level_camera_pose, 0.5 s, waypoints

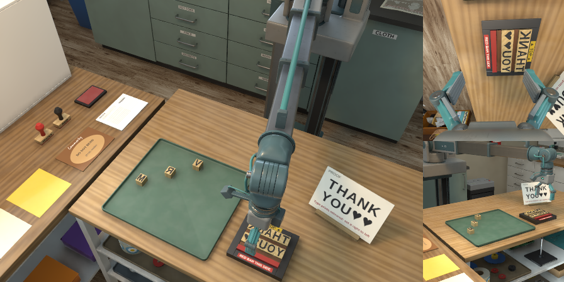R 116 861 482, 0 100 0, 46 0 89, 96. Camera 997, 0 73 68, 100 0 0
R529715370500600500546500589096

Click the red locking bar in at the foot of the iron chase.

done
